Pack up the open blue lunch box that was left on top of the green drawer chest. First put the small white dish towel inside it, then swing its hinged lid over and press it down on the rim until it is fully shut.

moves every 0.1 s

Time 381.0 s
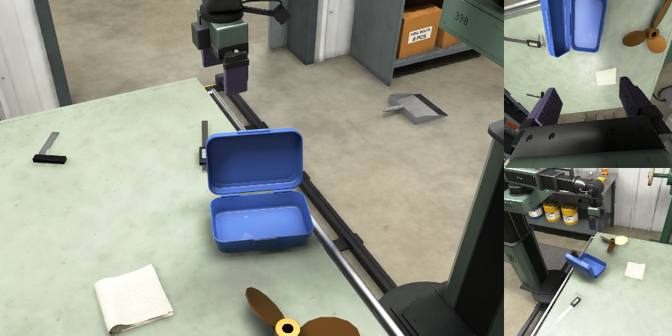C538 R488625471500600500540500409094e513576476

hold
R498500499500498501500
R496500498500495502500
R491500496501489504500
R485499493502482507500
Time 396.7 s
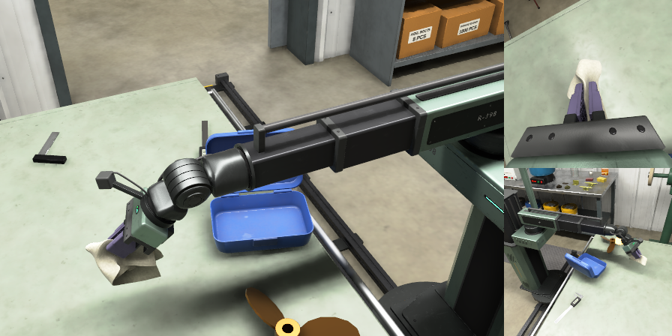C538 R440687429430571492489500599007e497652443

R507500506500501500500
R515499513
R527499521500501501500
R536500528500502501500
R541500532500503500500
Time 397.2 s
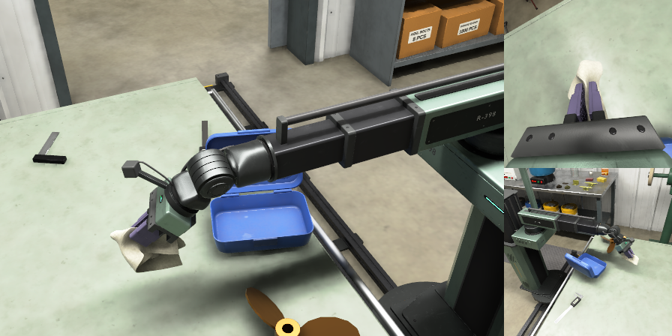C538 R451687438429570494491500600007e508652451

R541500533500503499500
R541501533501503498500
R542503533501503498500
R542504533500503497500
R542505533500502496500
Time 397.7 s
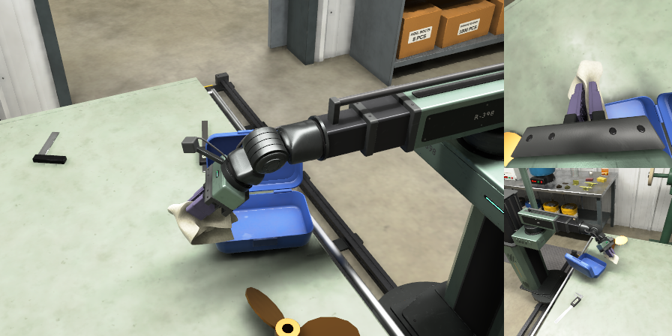C538 R475688456431572498497500600007e532652466

R541505533501502495500
R541506532501503495500
R538506530500503494500
R534506527500503494500
R525504520501502496500
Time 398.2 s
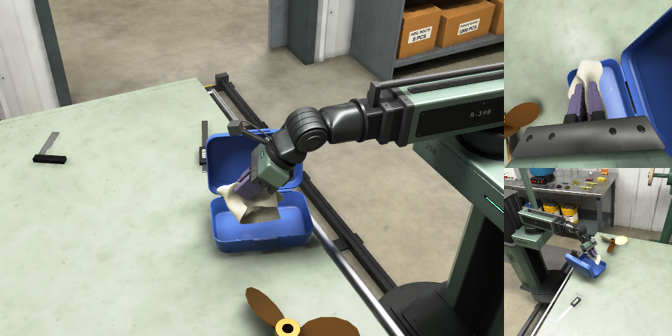C538 R497691472438578500501500600007e551652479

R515502511501501497500
R506501505
hold
hold
hold
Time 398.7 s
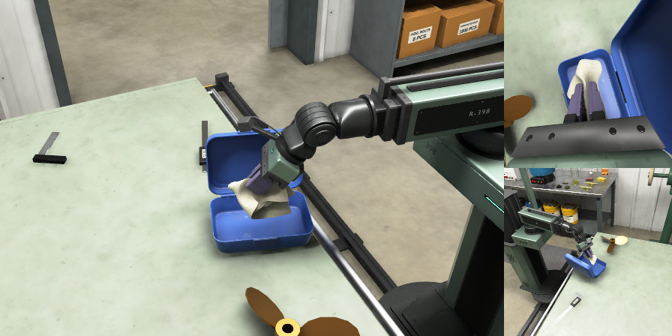C538 R501691475440580501502500600007e554652481

R500503500
R500509500e500509500
R500516500e500516500
R500523500e499520500
R500527500e497522500
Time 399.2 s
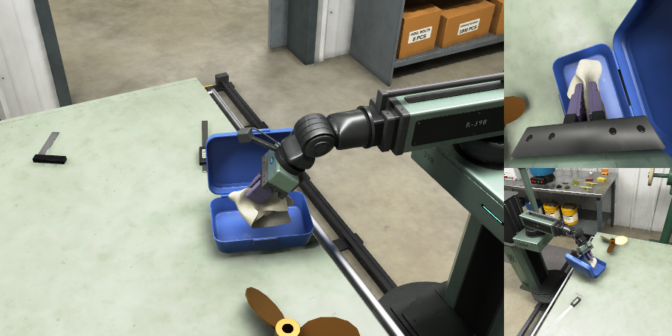C538 R501699475441580501502500600007e554658481

R500528500e497522500
R500526500e499521500
R500524500e501521500
R500519500e503521501
R500511500e502513501
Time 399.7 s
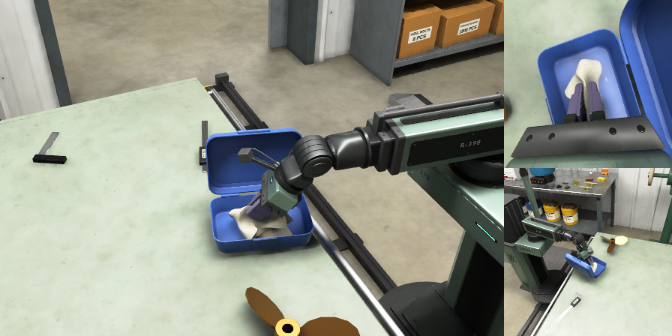C538 R501711475440580502502500600007e554671481

hold
hold
hold
hold
R500500500500500500540
hold
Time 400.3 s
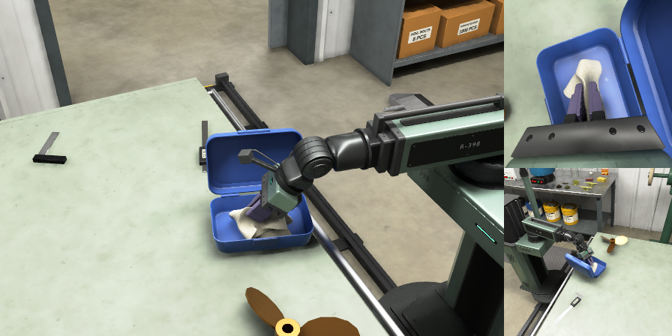C538 R501711475440580501502500600009e554672481

hold
hold
hold
hold
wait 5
R500499500
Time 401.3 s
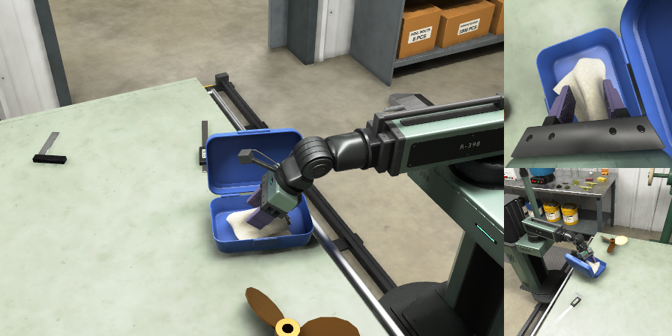C538 R501711475440580501502500600047e554672481

R500495500e500496500
R500489500e500489500
R500482500e500483500
R500476500e501479500
R500472500e503478501
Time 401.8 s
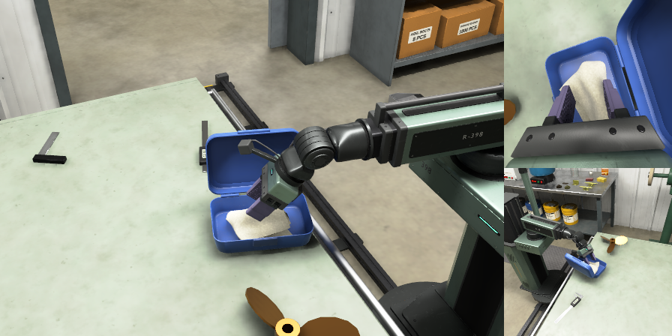C538 R501703475440580502502500600047e554664481

R500473500e503479501
R500474500e501479500
R500474500e501479500
R500473500e501479500
R500474500e501479500
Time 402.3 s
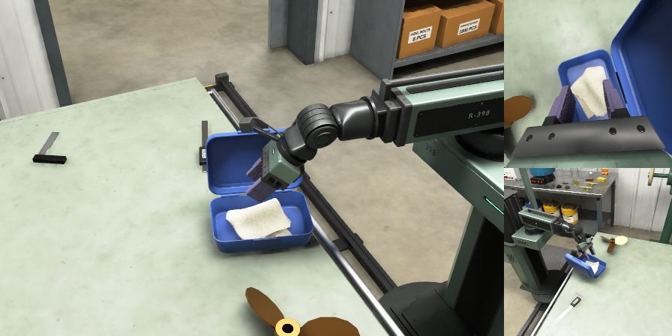C538 R501690475438579502502500600047e555652481

R500474500e501479500
R500475500e500479500
R500476500e500479500
R500479500e498479500
R500485500e498484500
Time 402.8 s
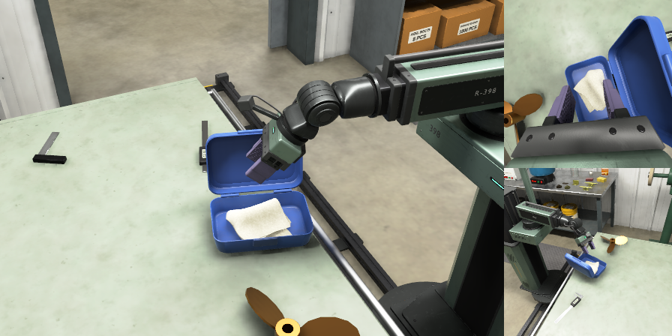C538 R501678475440580502502500600047e554639481

hold
hold
hold
hold
hold
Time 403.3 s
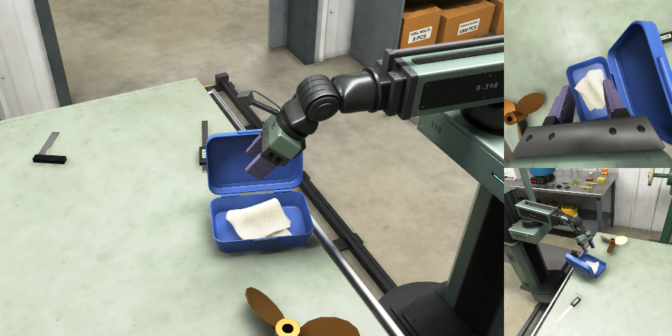C538 R501677475440580501502500600047e554638481

R497499509500501501476
R493497520500501503460
R485492532500501507460
R479487541500500512460
R477483542500501514467
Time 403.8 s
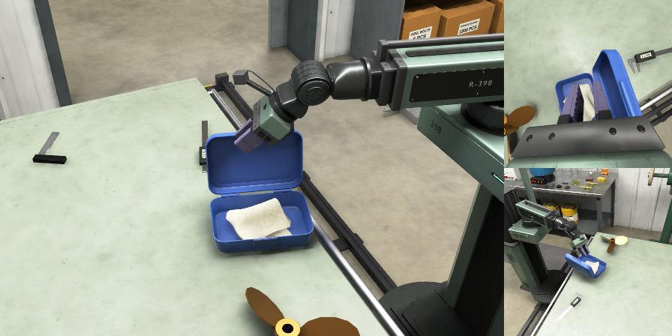C538 R494673491430571502503500600012e553638491

R480482541501504514500
R489489542501507508500
R499499542500509501500
R508509538500509493500
R514516531499509487500
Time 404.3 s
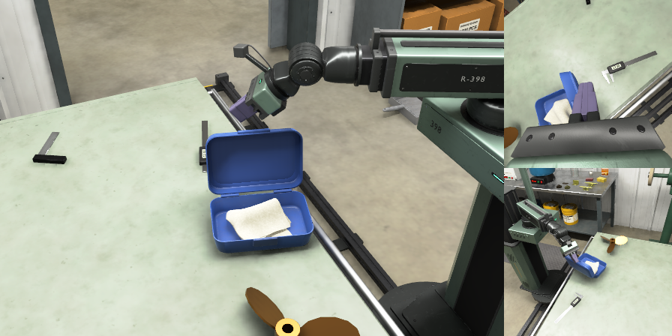C538 R492672513429570512516500599000e552638505

R517519522498508484500
R519519514497506483500
R519517509497505483500
R517515505497505484500
R512510502497504488500
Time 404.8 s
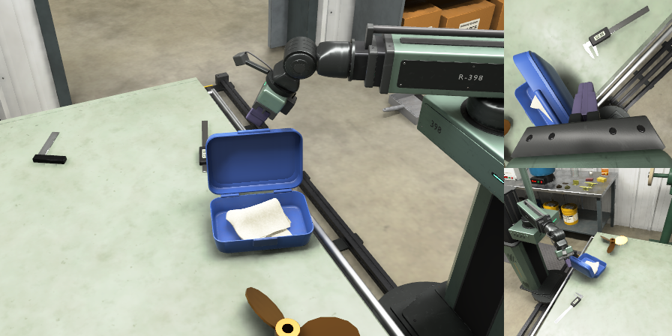C538 R502680519454588513527500596000e550638510

R507506501498502493500
hold
hold
hold
R501500497
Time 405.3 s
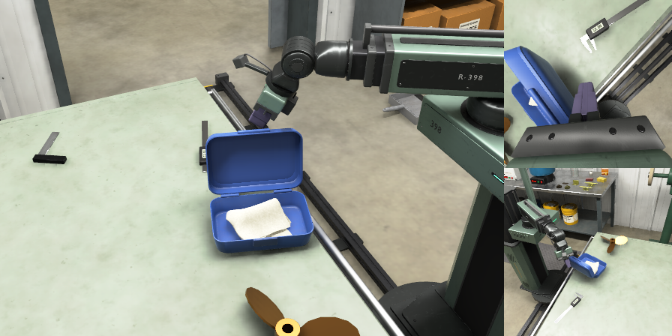C538 R503681519457590512528500596000e549638511

R501500493
R502500487
R503500481
R503500474
R503499469500500501500
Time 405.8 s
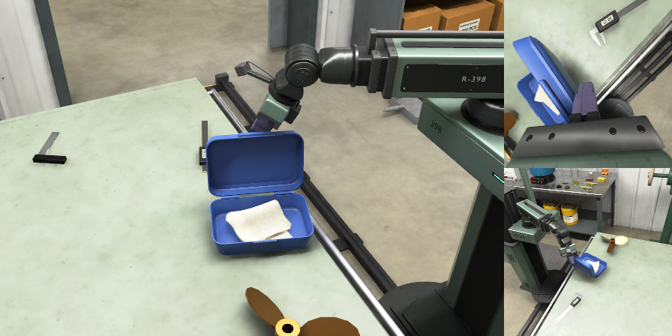C538 R504681509457590512528500596000e550638504

R503499466501500502500
R504497465501500503500
R503497465501500504500
R501497466501500504500
R500496465501500505500
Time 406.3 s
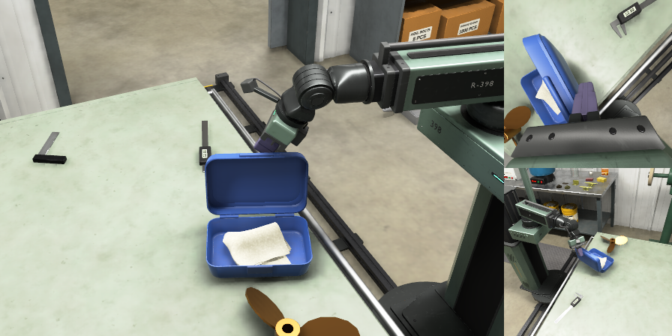C538 R505680490452586515529499596000e553638489

R501495465501499506500
R501494466501499506500
R501494467501500507500
R501493469501500507500
R501493473501500507500
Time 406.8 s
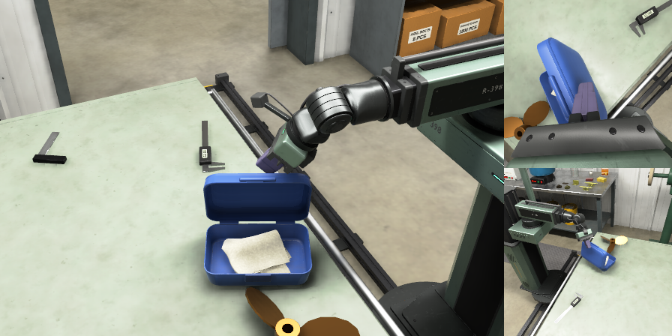C538 R506676472441579517529500596000e557638474

R500495481501499505500
R500497489501499503500
R500498495
hold
hold
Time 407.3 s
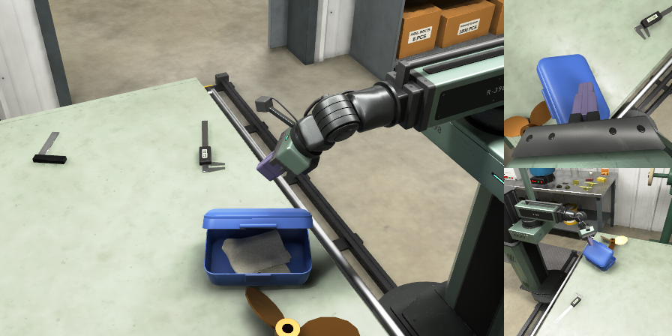C538 R506675467438576518528500596000e559638469

hold
hold
R499500493
R498500484
R497500471
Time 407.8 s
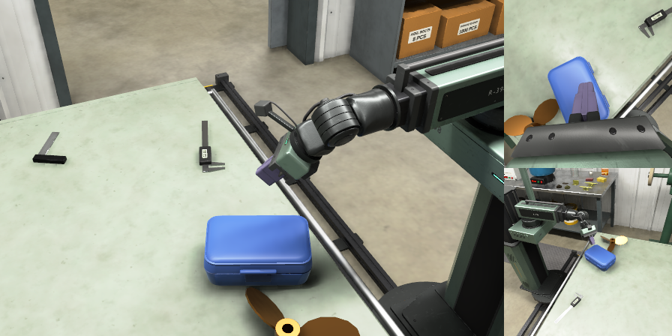C538 R505675462438576518528500596000e558638466

R496500462
R496500460
R496500464
R498500474
R499501484
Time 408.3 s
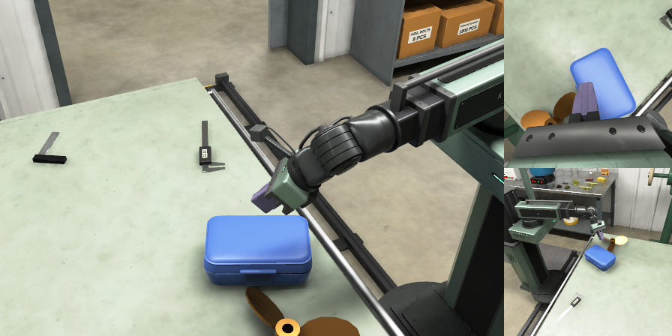C538 R504675444438576518528500596000e554638450

R499500493
hold
hold
hold
R500501500
R500504500e500504500
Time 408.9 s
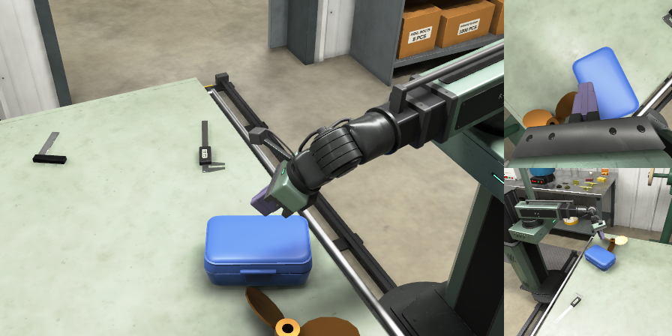C538 R503675443438576518528500596000e554638449

R500511500e500511500
R500519500e499518500
R500525500e498522500
R500529500e497522500
R500527500e498521500
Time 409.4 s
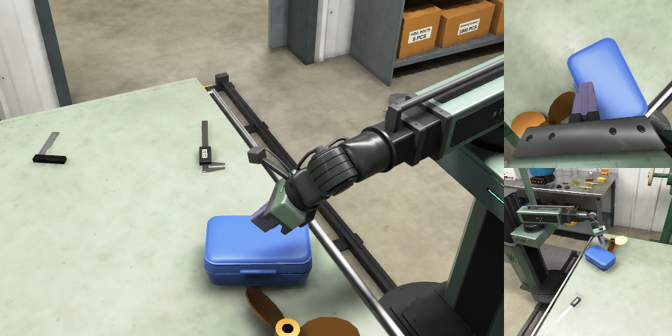C538 R503687443439578518528500596000e553648449

R500527500e499521500
R500526500e499521500
R500526500e500521500
R500523500e501521500
R500518500e502520499
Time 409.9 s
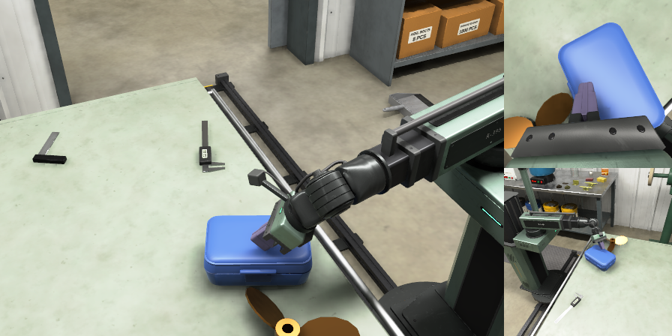C538 R503699443439577518528500596000e553660449

R500510500
hold
R498501500500500500510
R500501500500500500505
hold
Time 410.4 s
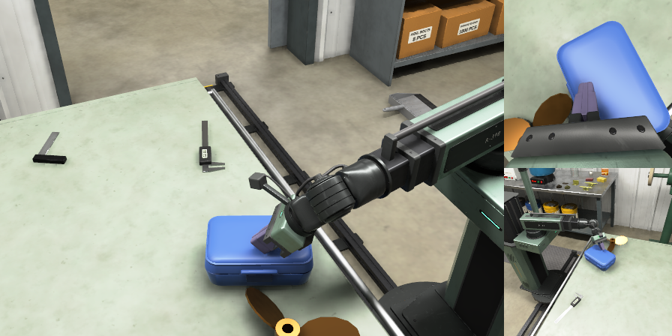C538 R503700443438577518528500596000e554662449

hold
hold
hold
R499502500500500499500
hold
R499502500500500499500
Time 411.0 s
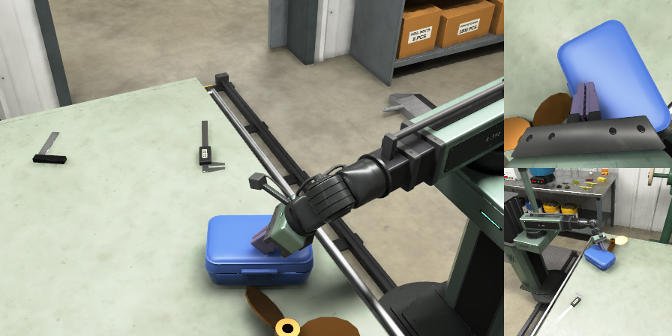C538 R503700443439577518528500596001e554662449

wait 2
R499501503
R499501506500500500500
R500501512
R500500517
R500500519
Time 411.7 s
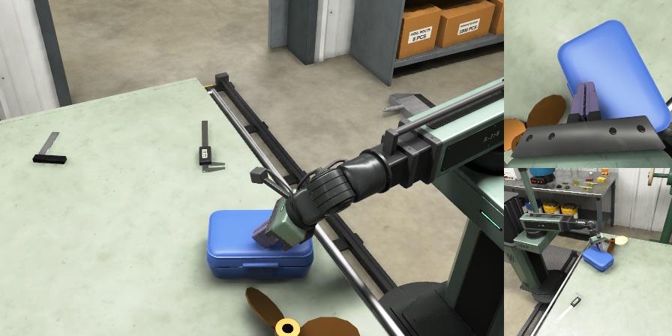C538 R504700448438577517527500596001e555662452

R499500521
R500501521
R500501521
R500500520
R499500518
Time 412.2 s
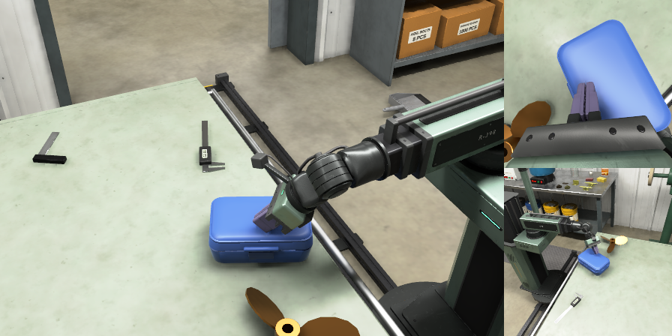C538 R504700458438577517527501596001e556662461

R500500514501500500500
R500501509
hold
hold
hold
R499498502
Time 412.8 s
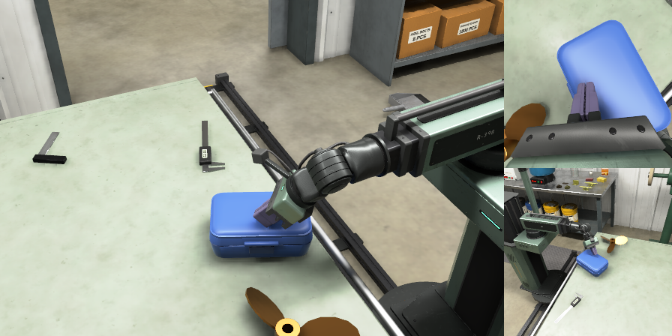C538 R505700461438577517527500596000e557662464

R499492502e499491500
R500483501e500484500
R501476500e501479499
R500474500e501478499
R500477500e500478500
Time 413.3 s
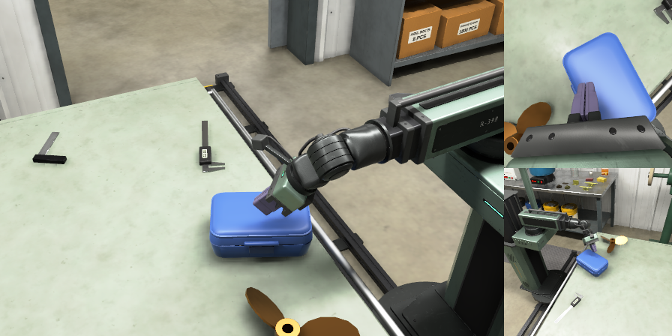C538 R504691462438576518527500596000e557653465

R500482500e499481500
hold
hold
hold
hold
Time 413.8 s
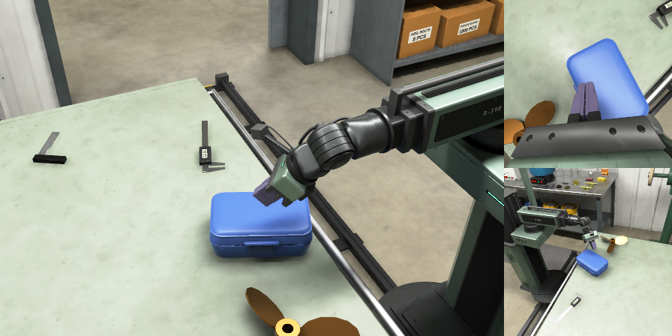C538 R504686462438577518527500596000e557649465

hold
R503497495500500502540
R506495489501500504540
R510492482502500507540
R512489477502500509540
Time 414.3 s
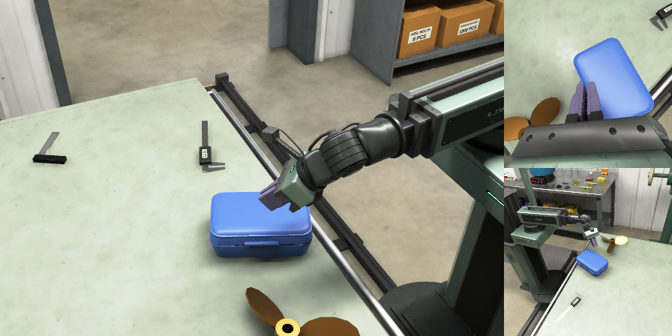C538 R508683456432571519527500596011e561649461

R513488476502500509540
R511488478502500509540
R508491484502500507540
R505495490501500504540
R502498496500500502532
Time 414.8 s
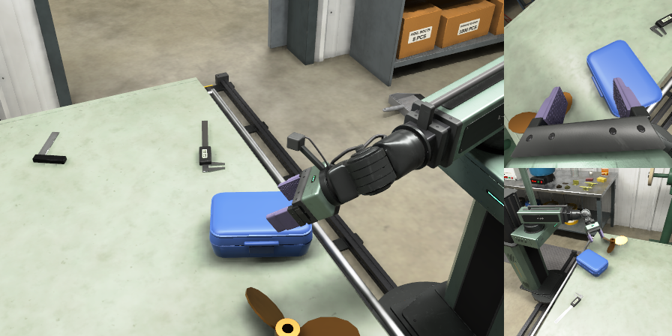C538 R512679447424562522528500596083e568649452

R500499499
hold
hold
hold
hold
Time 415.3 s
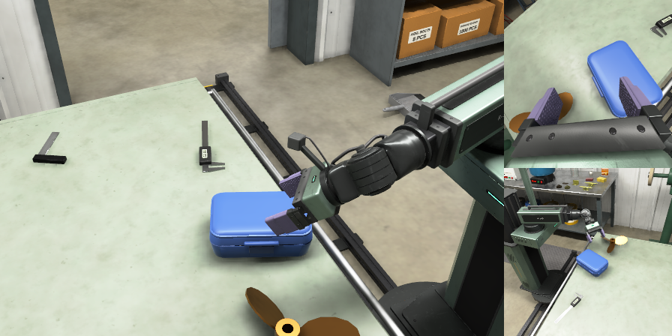C538 R512679446424561522528500596093e568649452

hold
hold
hold
hold
hold
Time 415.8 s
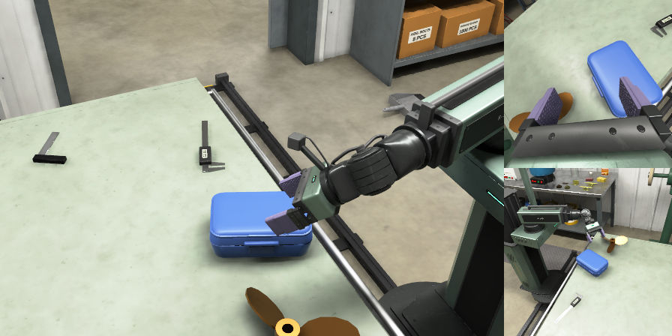C538 R512679446424561522528500596093e568649452

done
